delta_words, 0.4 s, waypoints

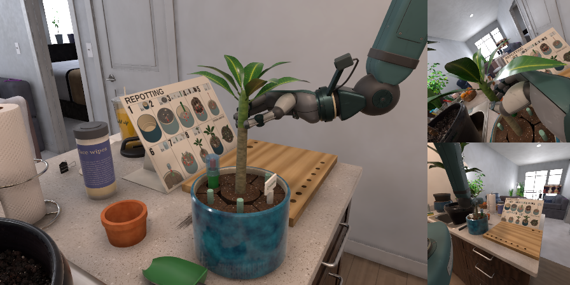R 53 169 547, -84 27 -47, -49 0 87, 12, tips 15 31 124, 24 59 125, 7 59 126. Base. Camera 1358, -1 36 93, 100 3 0

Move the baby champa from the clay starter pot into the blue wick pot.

R right 1 down 3 away 1 tipaway 0 close 12t502517494i498492497m499492496 B500500500
